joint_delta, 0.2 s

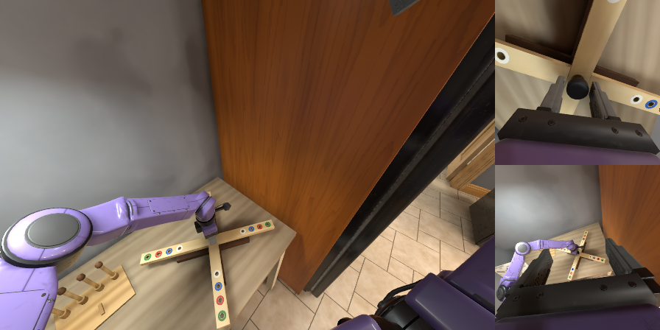R joints -20 123 -84 81 75 130 -22, 344 -275 1607, 67 42 -61, 43 -89 -15, 94. L joints 102 4 49 78 96 64 -38, 512 9 900, 0 0 -100, -99 -13 0, 45. Torso joints 838. Base. Camera 132 -27 1565, 74 -24 -63, -31 -95 0

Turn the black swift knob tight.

L505494494500505499857500 B500500500
